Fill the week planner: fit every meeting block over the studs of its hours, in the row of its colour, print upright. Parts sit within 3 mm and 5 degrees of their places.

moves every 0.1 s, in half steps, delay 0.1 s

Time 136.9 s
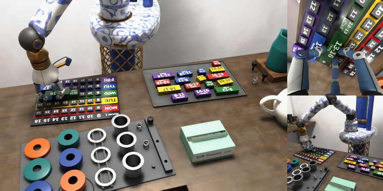C541 R419664442503599511514511402028t500466646i515508646m488508645e463555483

Rt500497501i506504499m494503499
Rt500496501i506503499
Rt500495501i506503499m494503499
Rt500495501i503502500m494504500
Ri500500501m497502501
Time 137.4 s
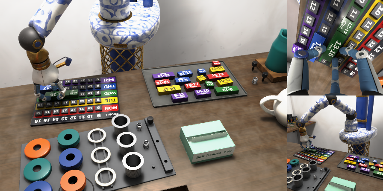C541 R419664442503599511514511402037t500464647i520511645m483510644e463555483

Rt500496501m500500501
Rt500497501
Rt500498500
hold
Rt500499500
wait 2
R500486500
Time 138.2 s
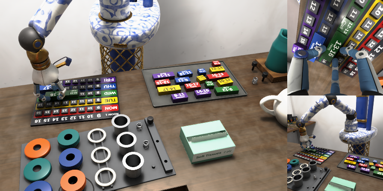C541 R419664442503599511514511402038t500464646i520511646m481511645e463555483

R502472501
R506462502500496500500m500500501e514482511
R516460505500490500500t500501500
R548468517500470500500m499500501
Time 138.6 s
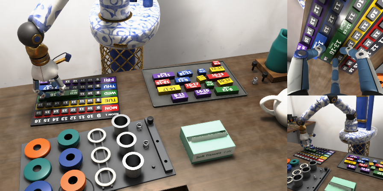C541 R419659442503599511515510402039t500463647i520511646m481511645e465552485

R582480528502448501500
R609490536500434503500
R622496542500424500500
R627498546500420500500
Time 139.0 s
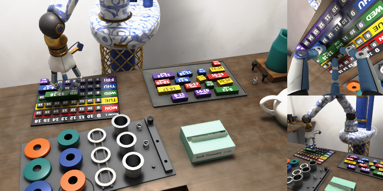C541 R436654447498599511548510413038t500464647i520511646m480511646e475542493

R625500544500420500500e555460553
R628498544500420500500
R625498544500420500500
R624500546501420498500
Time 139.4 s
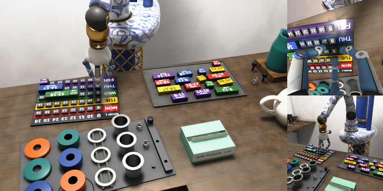C541 R464654456492599506590510458038t500464647i520511646m480511646e487532505

R627500546501420498500
R627500546501420498500
R625500544501422498500
R625500544500420497500e536496535
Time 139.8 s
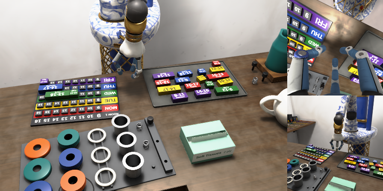C541 R493654466489599500598510519038t500464647i520511646m480511646e494527515

R627500546500420497500
R626498547500420497500
R622500545501422498500
R624504543501422498500
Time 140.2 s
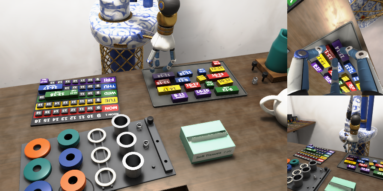C541 R518654474491599495573510567038t500464647i520511646m480511646e502527522

R624508543500422497500
R616514543501424496500
R607518538501432496500e541528496
R585522528500446497500
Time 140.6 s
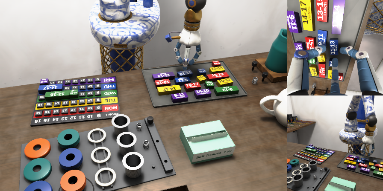C541 R549656484497600491515509598038t500464647i520511646m480511646e510531523

R558524520501462498500
R533520510501478498500
R512514504
R503506502500498497500
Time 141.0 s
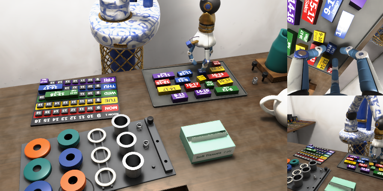C541 R563660488500600491483509598038t500464647i520511646m480511646e517537521

R500502500
R498502499500500500500
hold
hold
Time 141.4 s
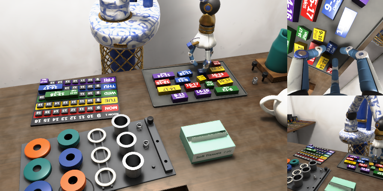C541 R564662489501600491482509598038t500464647i520511646m480511646e518537521

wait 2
Rt500496500i494497501m506496501
hold
Ri494497500m506497500
hold
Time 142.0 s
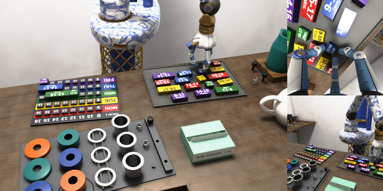C541 R564662489501600491482509598035t500462647i517510647m484509647e518537521

hold
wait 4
R500506500
R500512500
R500516500
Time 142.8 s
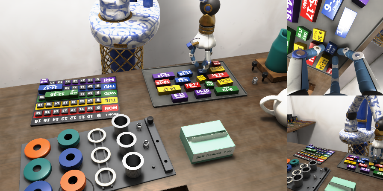C541 R564662489501600491482509598031t500461647i514508647m487508647e518538521

R500516500
R500512500
R500508500
hold
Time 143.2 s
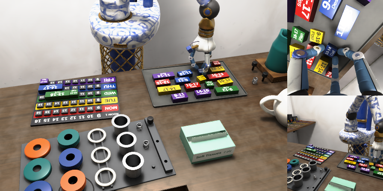C541 R564666489501600491482509598031t500461647i514508647m487508647e520540520

hold
hold
R500500500t500506500i498499500m502499500
hold
hold
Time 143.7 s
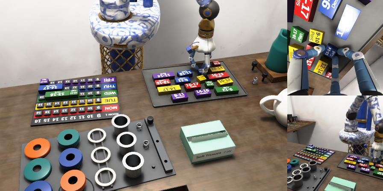C541 R564666488501600491482509598028t500463647i513508647m487508647e520540520

Rt500504500
Rt500505499i498498499m501498499
Rt500506498i497497499m502497498
Rt500507498i497496499m502495498
Rt500507498i497495499
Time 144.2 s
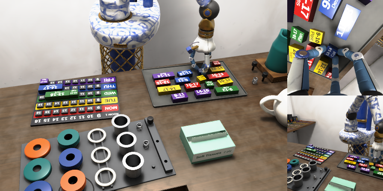C541 R564666488501600491482509598026t500465647i512508647m488508647e520540520

Rt500507498i497494498m502494498
hold
hold
R500488500
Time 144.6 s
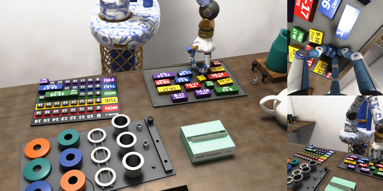C541 R564666488501600491482509598025t500466647i511507647m488507647e520540520

R500474500
R497462498500504500500
R491456493500514500500
R476456479500536500500
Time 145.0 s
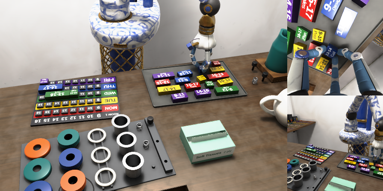C541 R564661488501600491483509598025t500466647i511507647m488507647e517537521

R460460464500560500500
R446470455500578500500e484484511
R437480451502590501500e492490507
R437488451502594501500
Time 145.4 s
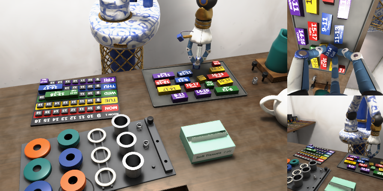C541 R555653482498600491526509596025t500466647i511507647m488507647e513532523

R434494451500596500500
R433498456499594502500
R434498458499594502500
R434500458502594501500
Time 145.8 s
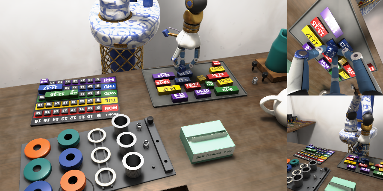C541 R542651473494600495578508561025t500466647i511507647m488507647e511532522

R434500461500594500500
R431500464499594502500e500508487
R432498467499594502500e500508487
R432498470500594500500e495508484
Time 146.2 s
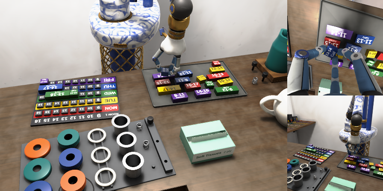C541 R527651464492600501599508493025t500466647i511507647m488507647e510533518

R431500472500594500500e492508481
R428500475500594500500e492508478
R429500477499594502500e490508480
R428500479499594502500e490508480
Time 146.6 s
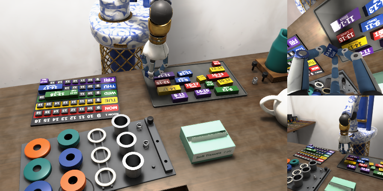C541 R509651458495600507562508422025t500466647i511507647m488507647e508535514

R428500482500594500500e490508480
R428500485500594500500e488506480
R429500487500594500500e486506482
R427498489499594502500e488506483
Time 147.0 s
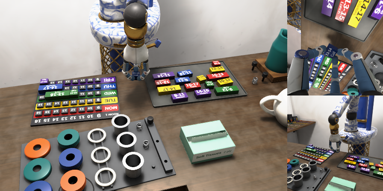C541 R493651454501600509494509401025t500466647i511507647m488507647e505536510

R428498492499594502500e489506484
R427500496499594502500e489508481
R427500496499592502500e489510481
R427500499497594500500e488510483
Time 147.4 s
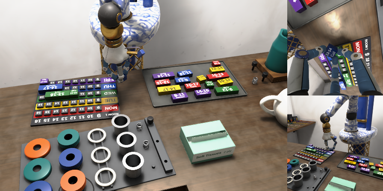C541 R477651453506600506429508430025t500466647i511507647m488507647e502538506

R426500503499594502500e488510483
R425498505499594502500e489512481
R427500506499594502500e490514480
R425500508499594502500e492516478
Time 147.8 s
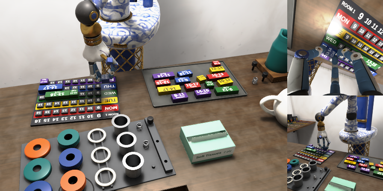C541 R461651453508600500400508496024t500465647i510507647m488506646e500540502

R426500511499594502500e492518478
R425502515500594500500e488520476
R426508516500594500500e488524473
R429516516499588502500e488530470
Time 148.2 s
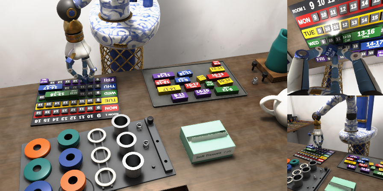C541 R446651455506600495418508556024t500465647i510507647m488506646e497544497

R435522515499580502500
R451524515499564502500
R463524512500546503500
R479518507502526501500
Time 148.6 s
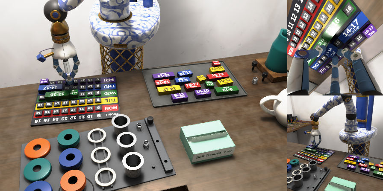C541 R430656459502600492474508596024t500465647i510507647m488506646e493550490

R492512504500510500500
R499508502
R500504500500500500500
hold
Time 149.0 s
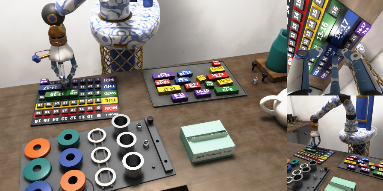C541 R427659460500600492486508599024t500465647i510507647m488506646e492553488

hold
hold
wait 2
R500506500503500502500
R502512501508498503500
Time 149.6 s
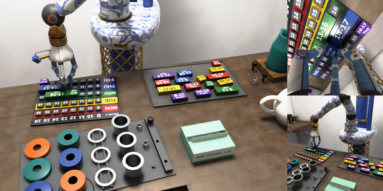C541 R427659460500600492486508599024t500465647i510507647m488506646e492553488

R500514500
R497514500
R497510500
R500506500
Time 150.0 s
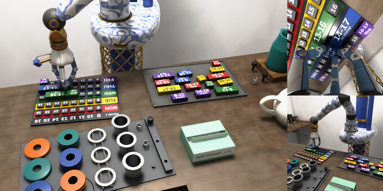C541 R427662460499600496485504599024t500465647i510507647m488506646e492556486

R502504501
R500504500
hold
hold
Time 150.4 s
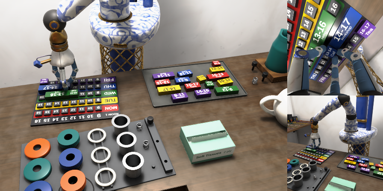C541 R427663460499600495485504599024t500465647i510507647m489506646e492556486

hold
Rt500497500i506503499m494503499
Rt500495500
Rt500494499i506503499m494503499
Rt500494500i507504500m494504500
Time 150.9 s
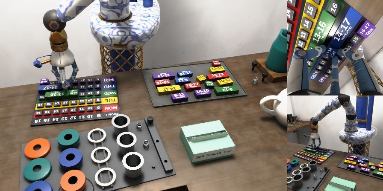C541 R427663460499600495485504599030t500464646i513508646m485508645e492556486

Ri505503501m495503501
Rt500497501i502502501m498502501
Rt500499502i500500501m500500501
Rt500501503
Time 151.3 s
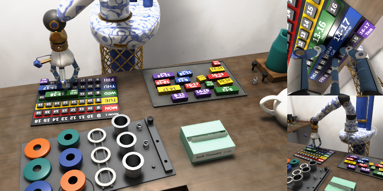C541 R427663461499600495485504599040t500462646i519512646m480512646e492556486

Rt500502503
hold
Rt500499500
Rt500497498
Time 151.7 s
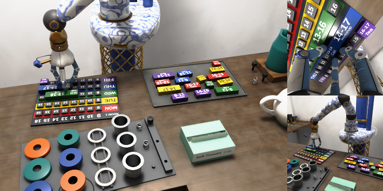C541 R427663460499600495485505599037t500466649i519511647m481511646e492556486

R500498500t500495496
R500486500t500493496
R502474501t500496497e509492507
R507464501500496500500t500501501
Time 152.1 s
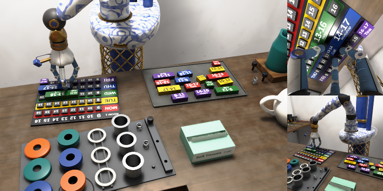C541 R427661460499600495485504599040t500460644i519511647m481511646e492555486

R517460498500488500500t500504502
R548470497500466500500i501500500
R583484494501442498500t500503501
R609492491501426498500e546470548
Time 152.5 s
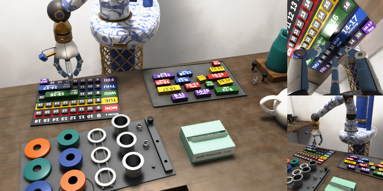C541 R435654460500600495466505594038t500463646i519511647m481511646e497550491

R623498489500416497500e548472553
R628500488500410497500e541474552
R630500490500408497500e536478548
R630500490500410497500
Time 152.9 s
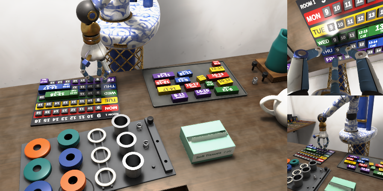C541 R462654457504600496416505553038t500464646i520511647m481511646e507544503

R630500490501412498500
R628500488501412498500
R628500488501410496500
R630500490502410497500e525508517
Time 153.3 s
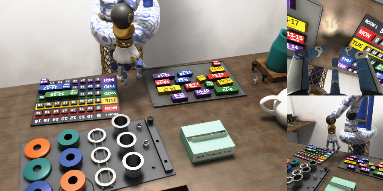C541 R492654454506600500401506487038t500464646i520511647m481511646e514541511

R630500490502412497500e530518513
R631500488502412497500e528522507
R628500488502412497500e527526501
R630504490502412497500
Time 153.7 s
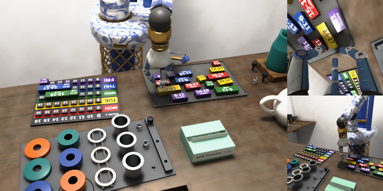C541 R521654451505600506433507426038t500464646i520511647m481511646e521545514

R630508490501412498500
R623514489500416497500
R611520490500424497500
R586522494501442498500
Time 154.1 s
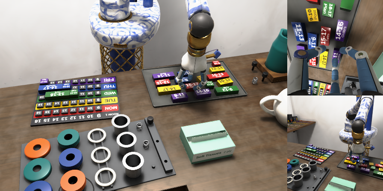C541 R546655448500600509486509401038t500464646i520511647m481511646e527554512

R561522494501460498500
R534520496500476497500
R513514500500490497500
R503506500
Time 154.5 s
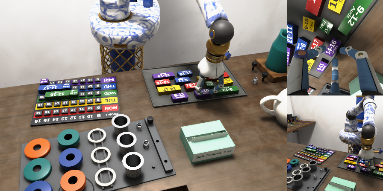C541 R560660447498600509521509403038t500464646i520511647m481511646e531564508

R498504499500500500500
hold
R500500500
hold
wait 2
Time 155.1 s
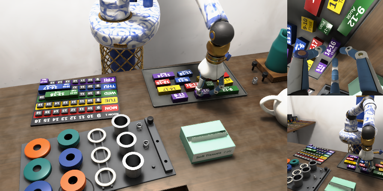C541 R561661447498600509522509403038t500464646i520511647m481511646e531565508

R500506500e505506504
R500514500e506510502
R500516500498500499500e503506500
R498516499e501506498
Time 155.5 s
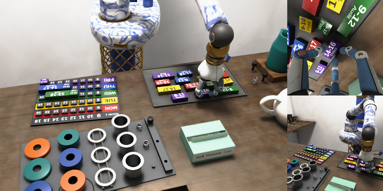C541 R561663447498600509522509403038t500464646i520511647m481511646e532566508

R499512502
R499508502
R500504500
hold
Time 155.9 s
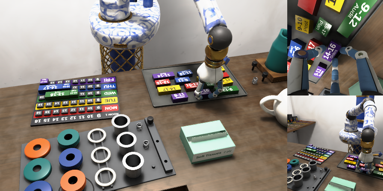C541 R560666447498600508522508403038t500464646i520511647m481511646e532567508

hold
hold
Rt500502500i497498500m503498500
hold
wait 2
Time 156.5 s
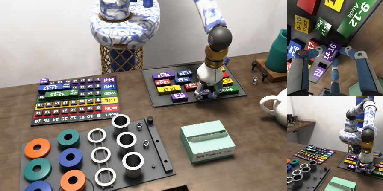C541 R561666447498600508522508403034t500466646i518510647m482510646e532567508

hold
Rt500502501
Rm502499501
Rt500503501
Rt500503499i498499499
hold
Rt500502497i497498499m501499498
Rt500501497m500498498
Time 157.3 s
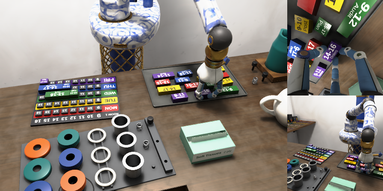C541 R561666447498600508522508403032t500467647i517510647m484510648e532567508

R500498500t500500497i498497499m498499498
R500488500t500500499m497499498
R497476500
R492464501500504500500t500501503i502501501m500500501
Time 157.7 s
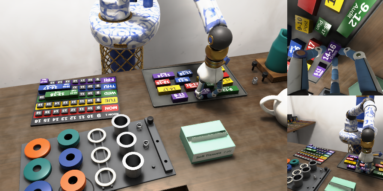C541 R561665447498600508522508403032t500466644i515509646m483509645e532566508

R484454501500512500500t500503504i503501501
R453454502500530500500t500505503i504502501
R419458500500550500500t500505502
R392468502502568501500t500504500m502499500e472444516
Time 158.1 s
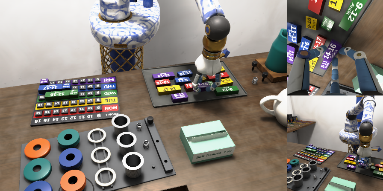C541 R555656447500600508510508401033t500467648i518510647m483510647e529558510

R378480504502578501500t500502497i499499499m503498500e472450513
R373488507502582501500t500496497i497497499m504497500e468456508
R371494509502580501500t500494497i495495498m504496499e469464504
R372498512500580503500t500493496i495495498m503496498
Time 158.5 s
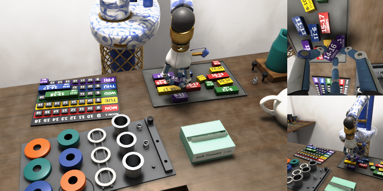C541 R530651449505600508455509411033t500467647i518511647m484510647e522546513

R375498511500580503500t500497498i498499500m500498499
R372498512500582500500t500502501i501502501m498501500
R372498514500580500500t500504502m497502501e471486488
R372500517500580503500t500504502m498502501
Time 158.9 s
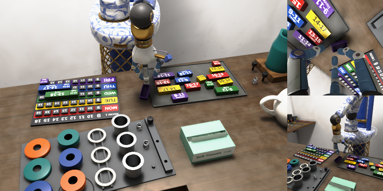C541 R501651452509600503411510455031t500462645i515508646m486507646e514540512

R372500517500580503500i501501500
R371498519502580501500m499501500
R370498520502582501500e469506468
R372500522500580503500e470512464
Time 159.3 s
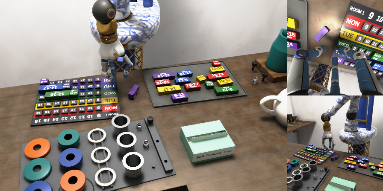C541 R476651456510600499401510508031t500465647i516509647m484509647e506538508

R373502523500580503500e464514462
R372504524502580501500e456520456
R374508526500578500500e451526452
R378516527500576503500
